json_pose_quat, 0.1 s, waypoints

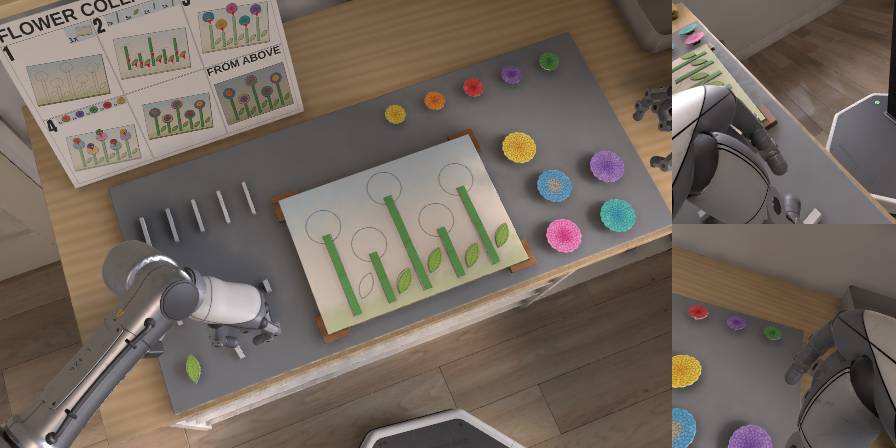R 568 -368 161, 2 28 -96, 100 -9 0, 40, tips 13 12 129, 16 89 130, 7 47 80, -11 44 72. L 430 292 64, -27 5 -96, 11 99 2, 9, tips 17 -32 122, 18 -69 124, 7 -47 80, -11 -43 71. Base. Camera 250 194 1089, 31 -7 -95, -24 -97 0
{"right": {"position": [0.568, -0.368, 0.161], "rotation": [0.097, -0.730, -0.669, -0.104], "gripper": 0.040, "thumb": [0.013, 0.012, 0.129], "index": [0.016, 0.089, 0.130], "middle": [0.007, 0.047, 0.080], "ring": [-0.011, 0.044, 0.072]}, "left": {"position": [0.430, 0.292, 0.064], "rotation": [0.137, -0.054, -0.989, -0.020], "gripper": 0.009, "thumb": [0.017, -0.032, 0.122], "index": [0.018, -0.069, 0.124], "middle": [0.007, -0.047, 0.080], "ring": [-0.011, -0.043, 0.071]}, "base": [0.000, 0.000, 0.000]}

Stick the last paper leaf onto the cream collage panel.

{"right": {"position": [0.569, -0.368, 0.160], "rotation": [0.092, -0.728, -0.672, -0.100], "middle": [0.007, 0.047, 0.081]}, "left": {"position": [0.414, 0.380, 0.053], "rotation": [0.146, 0.034, -0.989, 0.004], "gripper": 0.010, "thumb": [0.017, -0.033, 0.122], "index": [0.018, -0.070, 0.125]}}
